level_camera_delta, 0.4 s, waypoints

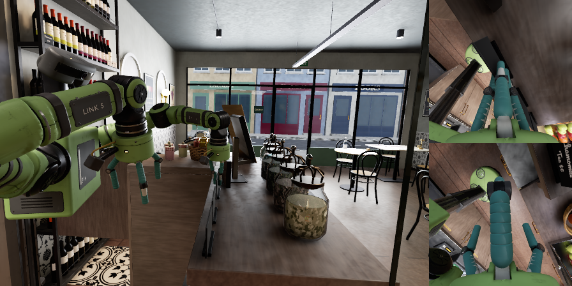R -171 191 548, 1 96 27, 100 0 -6, 102. L 19 266 868, 2 99 14, 100 -1 -7, 8. Camera 329, 0 14 99, 100 -2 0

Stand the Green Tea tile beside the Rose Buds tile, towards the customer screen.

R501500499 L499503499500500500492
